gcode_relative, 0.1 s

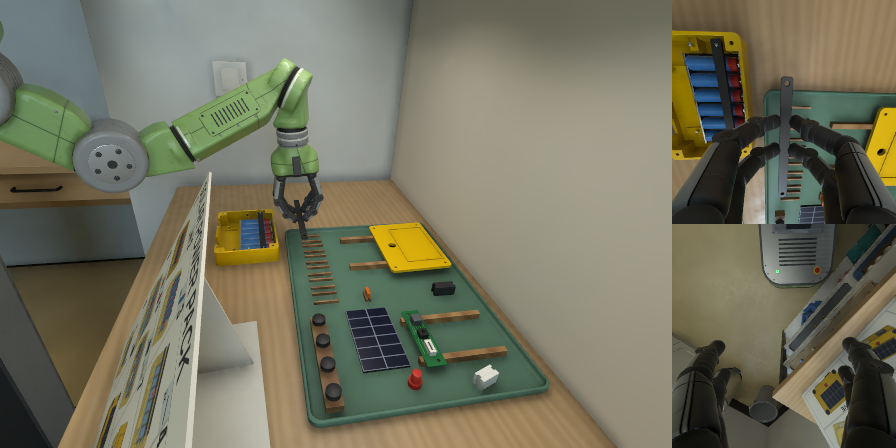R 377 -91 962, 0 0 -100, 0 100 0, 126, tips 18 -74 147, 18 74 147, -18 74 147, -18 -74 147. L 247 579 880, 4 5 -100, 63 77 7, 7, tips 19 13 146, 18 -11 146, -18 -11 146, -18 12 146. Base. Camera 726 86 1237, -53 69 -49, 78 63 5

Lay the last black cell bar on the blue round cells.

T2 G91 G1 X-18.7 Y-11.2 Z-3.5 A-0.4 B0.4 C0.2 S0.0
